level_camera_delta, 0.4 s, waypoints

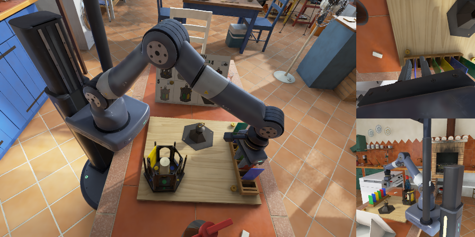R 272 560 297, -1 100 0, -21 0 98, 24. Base. Camera 748, 6 75 66, 100 -8 0

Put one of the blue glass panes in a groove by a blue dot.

R584515491501526499500
